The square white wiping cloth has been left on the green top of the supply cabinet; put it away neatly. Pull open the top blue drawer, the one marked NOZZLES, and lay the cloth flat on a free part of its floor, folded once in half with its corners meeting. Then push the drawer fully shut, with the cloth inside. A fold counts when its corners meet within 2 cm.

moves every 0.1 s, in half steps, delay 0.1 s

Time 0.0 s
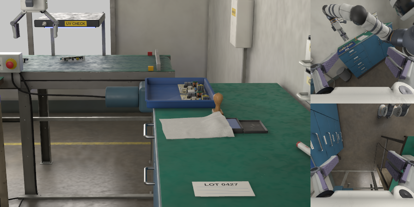C515 R397563697500600500400500499120e347537666 L294560694593511465464541416120e194570668

hold
R504502499498502500500
R521512496495508495500
R549532489490518490500e515504505
R583552481483530483500e527504507
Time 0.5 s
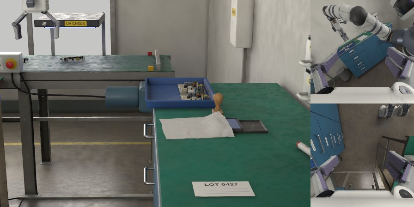C515 R401566696503600496400503504120e348538667 L294560694593511465464541416120e194570668

R614570468475538473500e541508512
R636582456468540464500e548514515
R654590447464536453500e556520517
R665594445464526444500e560522515
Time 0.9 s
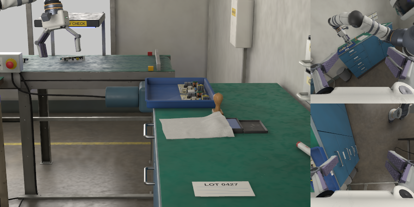C515 R427581688521594473408528527120e358541669 L294560694593511465464541416120e194570668

R669596456466512441500e562528516
R661596477474494442500e563530514
R648600505486478446500e561532509
R624606535496464457500e558532505
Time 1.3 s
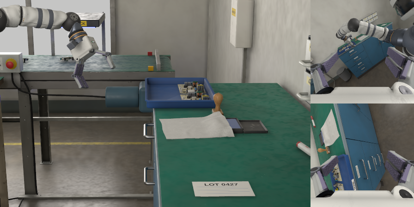C515 R459601683553574457426564519120e372547672 L294560694593511466464541416120e194570668

R596610563508456469500e555532502
R564614581516452481500e549528499
R533610585522452492500e542524496
R508596579522458500500e534518494
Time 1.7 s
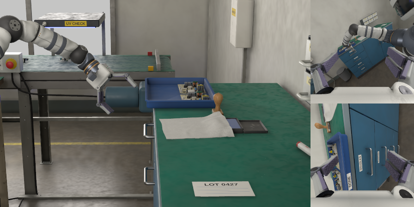C515 R474623697572566481433574504120e383554673 L294560694593511466464541416120e194570668

R494576566519466506500e525514495
R489550547515476507500e517508495
R492528523509486504500e509502496
R496510509
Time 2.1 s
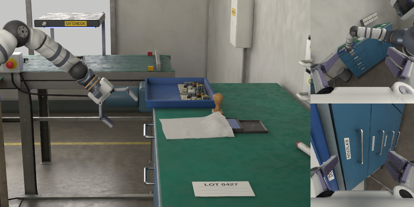C515 R472634706572569499431572499120e387557672 L294560694593511465464541416120e194570668

hold
hold
hold
R512506500500500500460
R526514501500500500460
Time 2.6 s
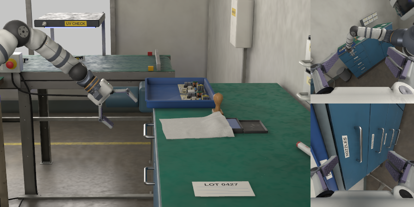C515 R473634707572569501431572499120e388557672 L294560694593511465464541416120e194570668

R536524501500500500460
R538532501
R540536503500498500460
R542540502500498500460
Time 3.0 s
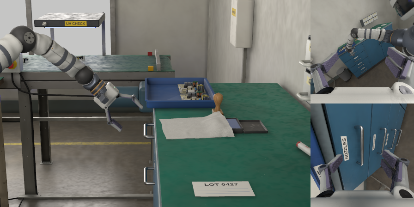C515 R480640707572569500431572499081e394564672 L294560694593511465464541416120e194570668

R542540502500498500460
R540538501502500500460
R532532502502500498460
R524524500502498498475
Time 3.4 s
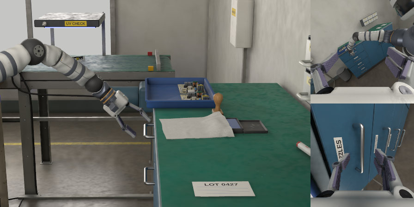C515 R488647707571570500430571500044e401575671 L294560694593511466464541416120e194570668

R514514501
hold
R502500500500500500500
R500498500500500500469
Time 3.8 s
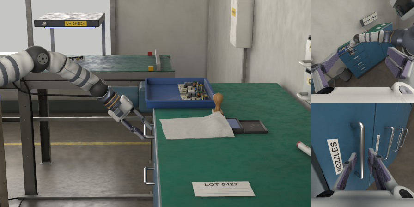C515 R490650707572569501431572499031e402577670 L294560694593511465464541416120e194570668

R500500500
hold
hold
hold
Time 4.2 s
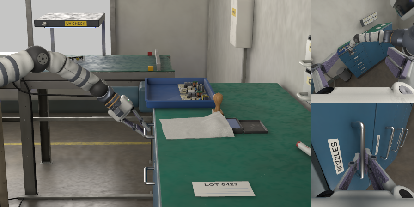C515 R491650707572569501431572499011e402577670 L294560694593511465464541416120e194570668

hold
R482502501
R463502501
R437502500
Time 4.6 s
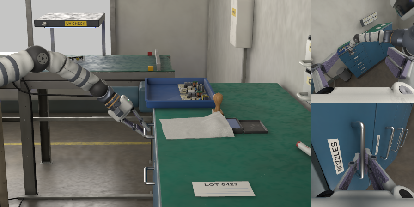C515 R490650707573569502431573499011e400575672 L294560694593511465464541416120e194570668

R413502500
R394502501
R392502502
R386502501
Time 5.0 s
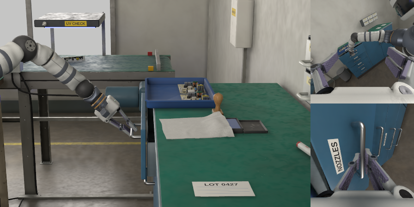C515 R473650707572569502431572499011e383567680 L294560694593511465464541416120e194570668

R382502500
R382502500
R384502501
R382502500e404480502
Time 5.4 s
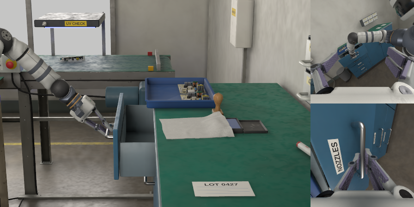C515 R450650706572569502431572499011e360563686 L294560694593511465464541416120e194570668

R386502501e414480494
R398502501e425484490
R414502502e437486488
R436502502e457490490
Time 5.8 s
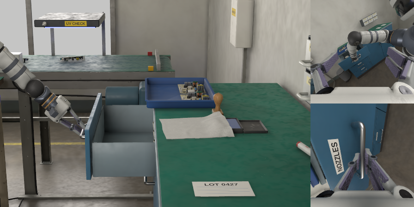C515 R429650706572569502431572499011e344561684 L294560694593511465464541416120e194570668

R453502503e469494492
R471502503e485496495
Re496496497
hold
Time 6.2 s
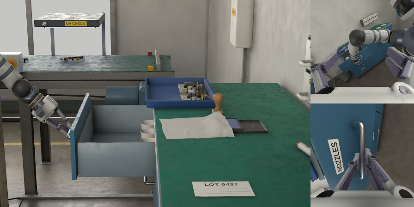C515 R421650706572569501431572499011e339560683 L294560694593511465464541416120e194570668

hold
R497500504500502500522
hold
R495498503
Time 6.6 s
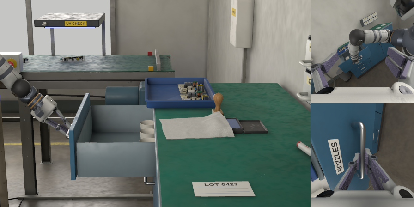C515 R421650706572569501431572499012e339560683 L294560694593511465464541416120e194570668

R495496503
R496496499
R494494499
R482482501
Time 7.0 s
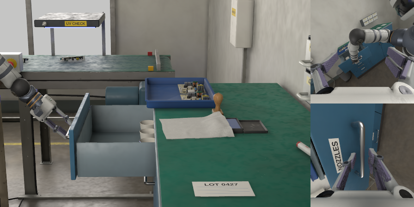C515 R419649706572569501431572499033e339559683 L294560694593511465464541416120e194570668

R469468500500500500509
R465450500
R472436499500500502528
R484418499
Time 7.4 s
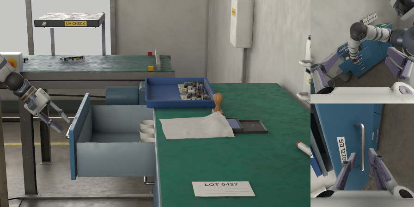C515 R413640706572569501431572499049e337550676 L294560694593511465464541416120e194570668

R496410497498500502531e500442447
R520410493496496499500e478470463
R542414492492494499521e469492480
R563422489490490500500e489498494
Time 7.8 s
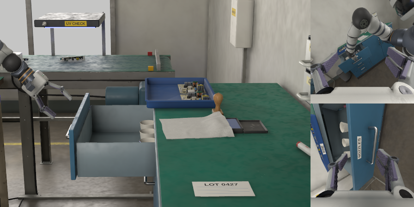C515 R416622705572570501431572496090e334542668 L294560694593511465464541416120e194570668

R576430488488488500517e512496500
R584436485488488498500e530492504
R584440485486488497517e538494505
R585440483486486497500e542494504
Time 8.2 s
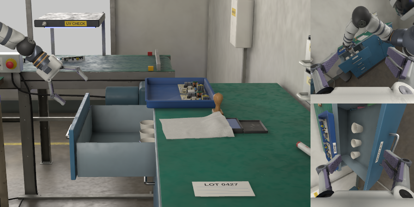C515 R432609702571570501431571484116e340540668 L294560694593511465464541416120e194570668

R578444484486488497500e542496502
R551462489492492499500e528498503
R521484496e509502504
Re497502504
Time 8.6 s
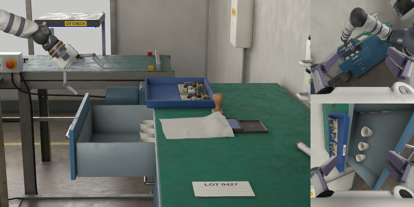C515 R443601700571570501432569476120e346539668 L294560694593511465464541416120e194570668

hold
hold
R504500499498500498500
R527490495500500492500
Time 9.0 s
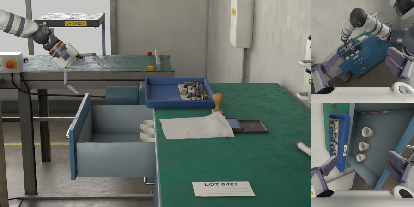C515 R443601700572570501433570476120e345540669 L294560694593511465464541416120e194570668

R568470486501498482500
R616448469500496469500
R656426448496494458500e576506506
R685406423488490447500e597514504
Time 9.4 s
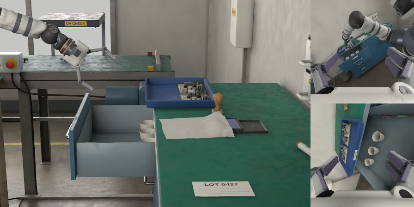C515 R464591694583556502447581474120e355541670 L294560694593511465464541416120e194570668

R698394401476484441500
R688394385462478440500
R672402375447472443500e623550494
R642430374435464455500e622562488
